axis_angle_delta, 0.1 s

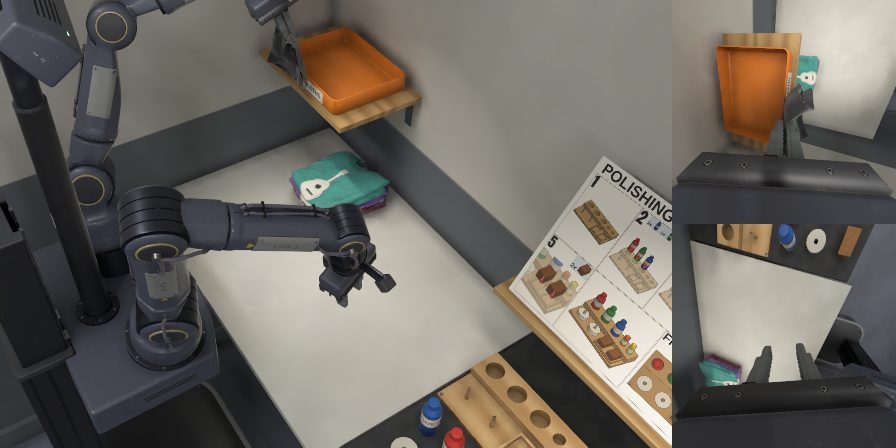R 364 -349 332, 17 14 -97, -92 -32 -21, 34. L 563 202 537, 35 0 -94, -94 0 -35, 3. Base. Camera -160 -1043 1404, 40 57 -72, 83 -55 3

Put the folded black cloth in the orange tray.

right position: 0.0 0.0 0.0
left position: 0.2 0.1 -1.7; gripper: 0.5
base: 0.0 0.0 0.0
